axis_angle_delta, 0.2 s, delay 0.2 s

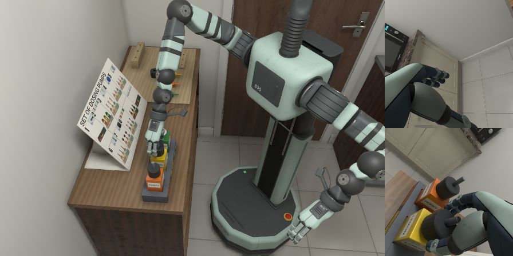R 534 -115 156, 0 -1 -100, 82 57 0, 55, tips 12 5 105, 20 73 105, 5 73 106, -8 34 55. L 341 419 192, 1 1 -100, -100 5 -1, 81, tips 13 10 103, 18 -89 104, 3 -89 105, -11 -90 102. Base. Camera 849 584 1067, -38 -57 -73, -83 56 0

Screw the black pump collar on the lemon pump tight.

right position: 0.1 0.1 0.0; rotation: 0.01 0.00 1.00 48.7; gripper: 5.5; thumb: 0.0 0.0 0.0; index: 0.0 0.1 0.0; middle: 0.0 0.1 0.0; ring: 0.0 0.0 -0.1
left position: 0.0 0.0 0.0; rotation: 1.00 -0.09 0.02 0.1
base: 0.0 0.0 0.0
